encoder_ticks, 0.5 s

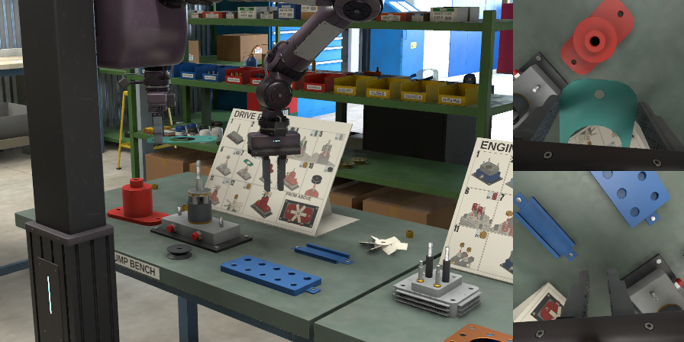R joints 83 58 -124 126 -57 -26 96, 285 -220 163, 0 0 -100, -83 56 0, 20. L joints 92 57 -121 130 -66 -17 116, 313 210 220, 0 0 -100, 68 73 0, 87. Torso joints 920. Base. Camera -908 -1270 574, 71 66 -23, 68 -74 -1
2988,2706,633,3481,1396,1755,3138,20,3098,2696,675,3522,1297,1856,3367,87,920,0,0,2048

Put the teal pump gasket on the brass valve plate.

2986,2706,633,3479,1399,1754,3136,20,3123,2429,755,3591,1227,1906,3395,82,921,0,0,2048
